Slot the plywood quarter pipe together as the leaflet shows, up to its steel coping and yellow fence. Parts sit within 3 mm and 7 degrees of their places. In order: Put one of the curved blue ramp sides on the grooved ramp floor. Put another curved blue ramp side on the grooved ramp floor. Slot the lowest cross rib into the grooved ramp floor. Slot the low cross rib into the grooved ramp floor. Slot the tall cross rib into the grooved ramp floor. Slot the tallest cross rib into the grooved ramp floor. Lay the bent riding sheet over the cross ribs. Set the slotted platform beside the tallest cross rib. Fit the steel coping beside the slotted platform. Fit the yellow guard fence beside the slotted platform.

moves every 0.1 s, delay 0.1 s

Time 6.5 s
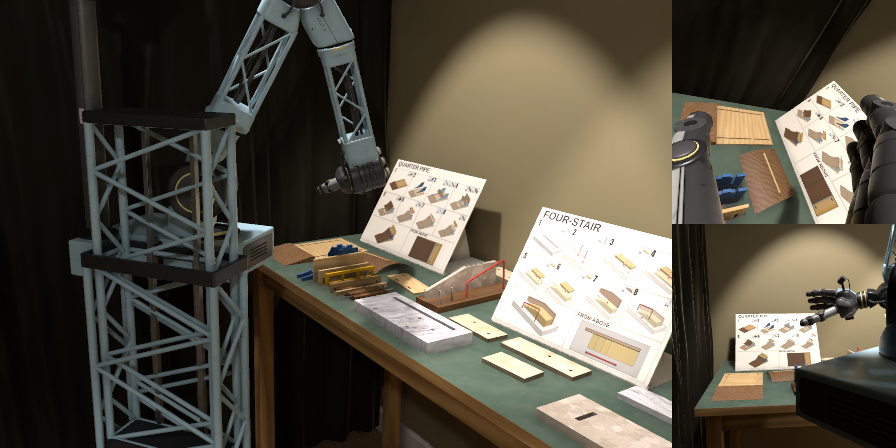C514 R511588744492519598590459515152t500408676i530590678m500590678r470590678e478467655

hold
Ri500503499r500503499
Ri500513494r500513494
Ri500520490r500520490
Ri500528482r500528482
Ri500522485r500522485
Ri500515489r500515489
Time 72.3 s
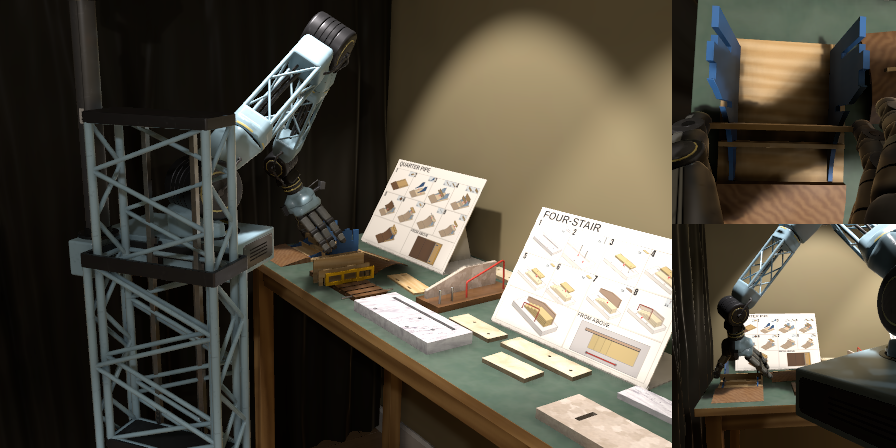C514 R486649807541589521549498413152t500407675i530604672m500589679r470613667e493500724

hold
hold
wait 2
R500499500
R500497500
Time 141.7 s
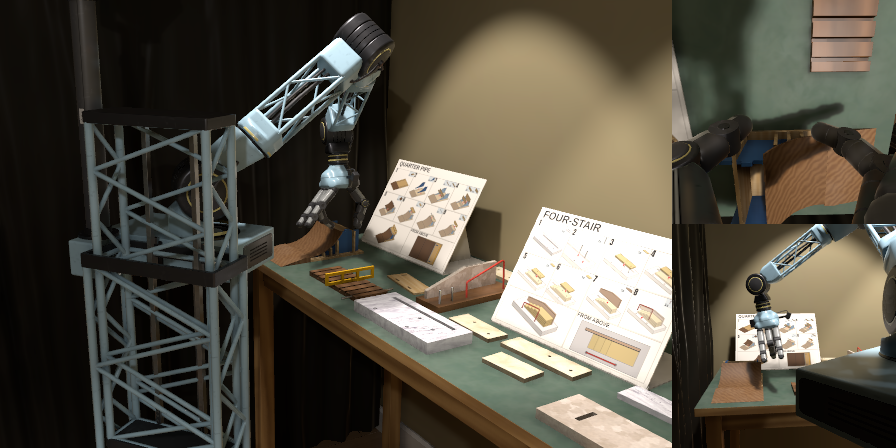C514 R506631780507598484408501462061t500455671i530625657m500539668r470625657e514501694

R515500482502531500500t500502496r500501499e499492484
R515500483502531500500t500503497i500499501m500498500r500500501e499492483
R515499483502531500500t500501496i500500499m500501500r500501499
R515500483501531500500t500501497i500501499
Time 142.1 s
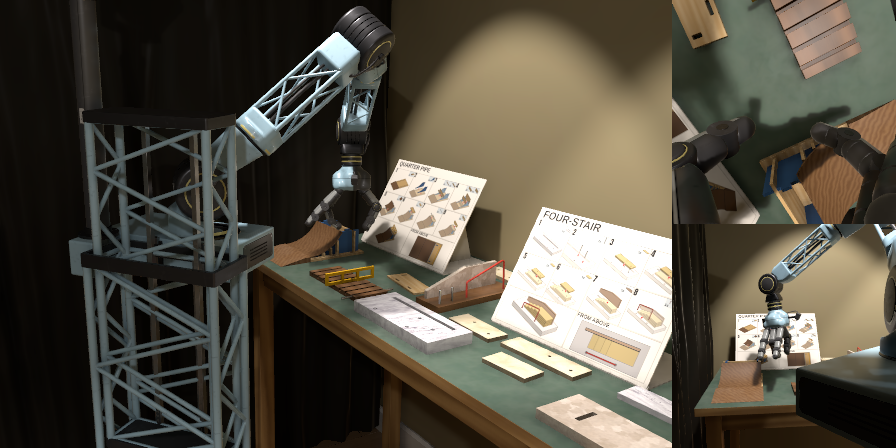C514 R513631773500599485400501506058t500458668i530624658m500539667r470625657e513498687

R515500482501531500500i500503498r500501499
R515500482501530499500i500505496r500505496
R515499482501530498500i500502498r500505496e494490485
R515500483501531498500r500503497
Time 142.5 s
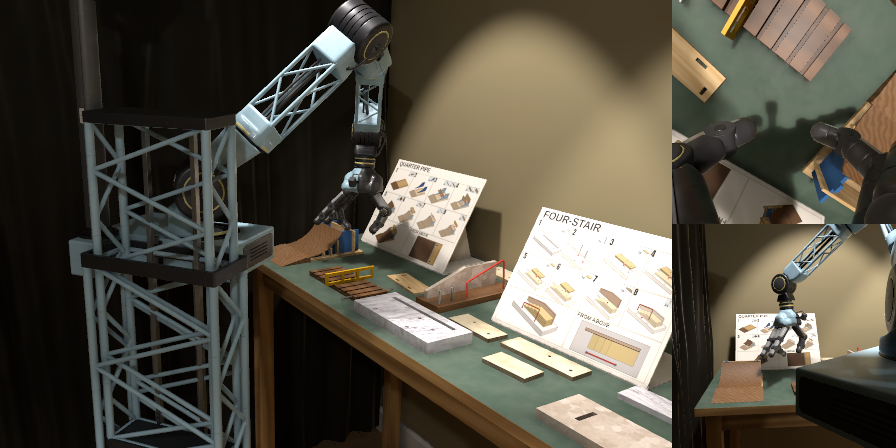C514 R519631766494599489413500549057t500459665i530624657m500539667r470622660e511493681

R514500483501531498500
R515500482501531498500i500502498r500501499
R515499482501531498500r500503497
R515499482501531498500
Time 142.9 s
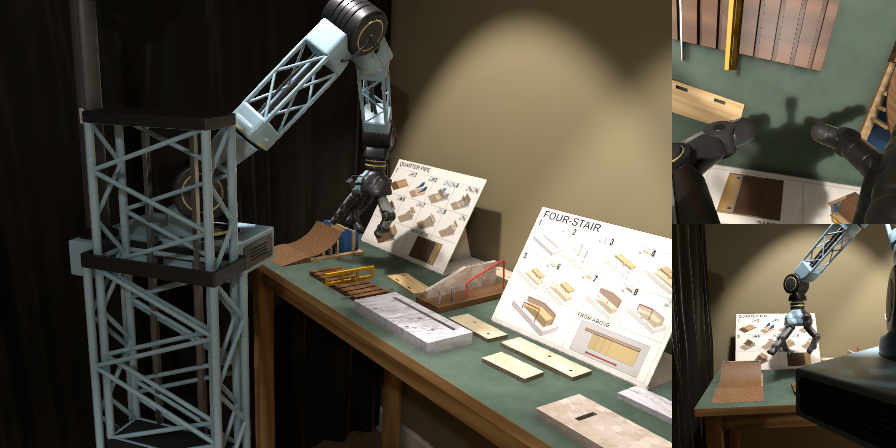C514 R525631759492599493443501582057t500459665i530622659m500539667r470622659e507489676

R514499483501530498500r500503497e490490490
R514500483501530498500e491491491
R514500482501531498500e489490494
R514500483500531498500e489490497
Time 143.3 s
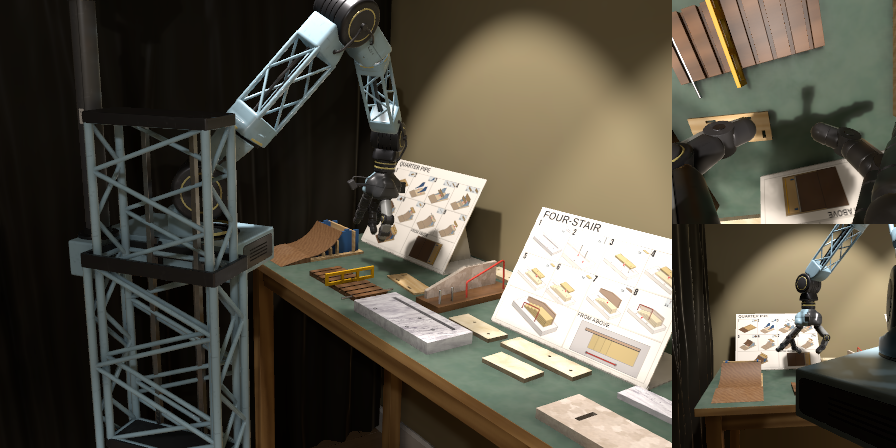C514 R531631751492600498485501599057t500458665i530622659m500539667r470623659e503485672

R514499483499531498500e489491499
R514500483499531498500e489492500
R514500483499531497500e489492501
R514499483498530498500
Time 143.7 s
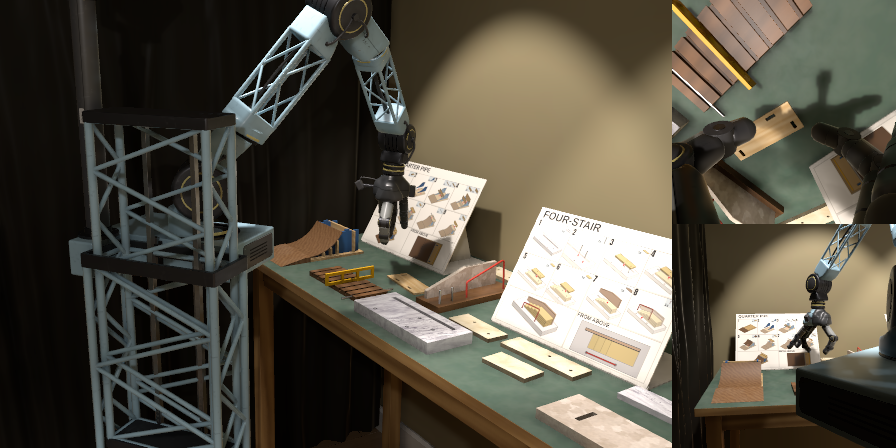C514 R537631744494600501530501595057t500458665i530622659m500539667r470622659e498481672

R515499483498530498500
R515500483499531498500
R513500483499531498500
R513501484499529498500
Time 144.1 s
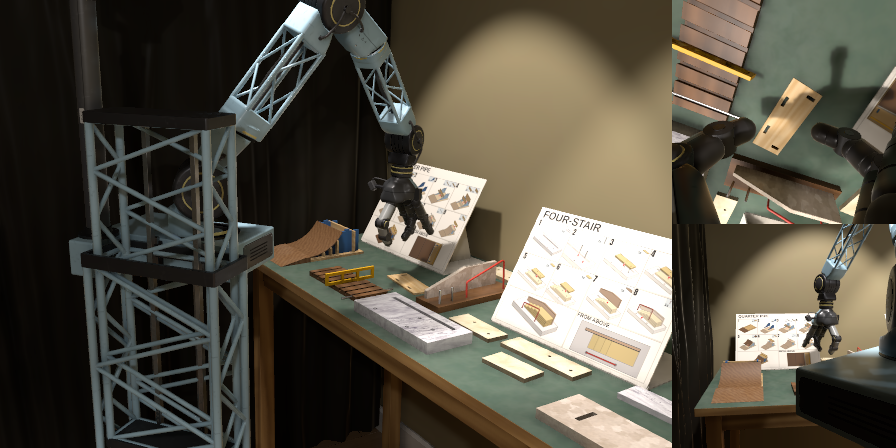C514 R543631737497600501569501573057t500458665i530622659m500539667r470622659e495478673

R513503486498527498500
R510510489498521498500
R507517492499514498500
R503525496500507499500
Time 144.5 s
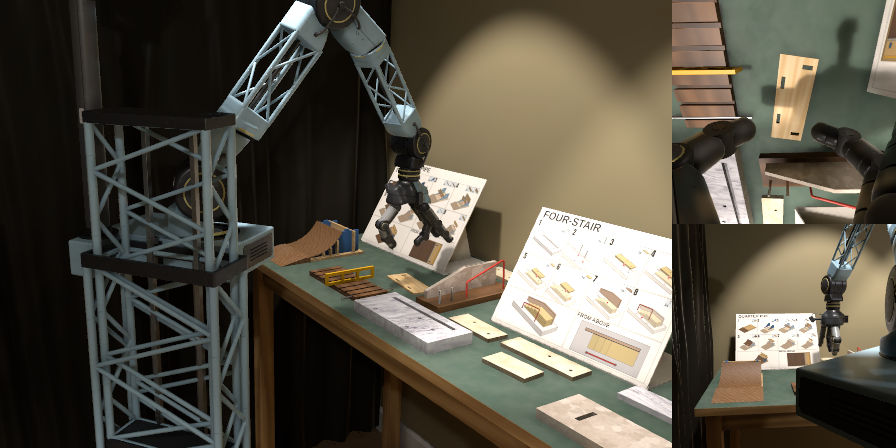C514 R548633731499600500591501541057t500458665i530622659m500539667r470622659e493478676

R501529498
R500530500e518516509
R500527500e516514508
R500520499e511511506
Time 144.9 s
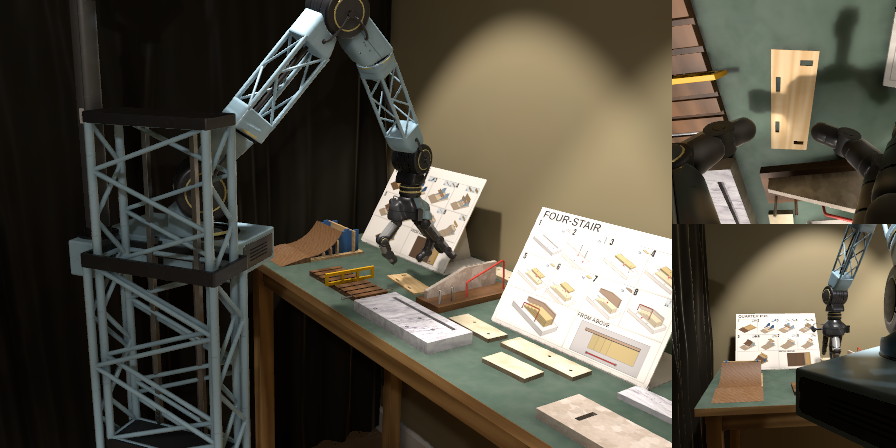C514 R549644730499600500594500535057t500458665i530622659m500539667r470622659e499483679

R499513500e506507505
Re502503503
R500501500
hold
